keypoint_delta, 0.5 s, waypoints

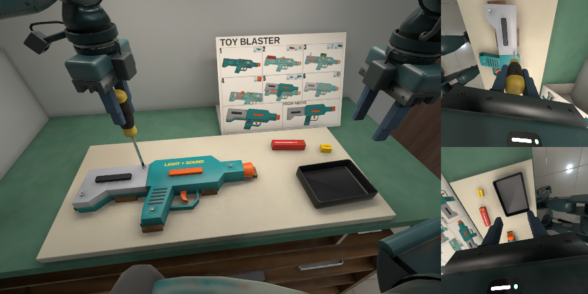R 277 236 316, 1 100 0, 12 0 -99, 52. L -191 234 349, 0 100 1, 14 -1 99, 29. Base. Head -19 43. Camera 459, 0 68 73, 100 0 0

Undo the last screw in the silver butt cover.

R500500500 L500495500497500472506500528 B500500500
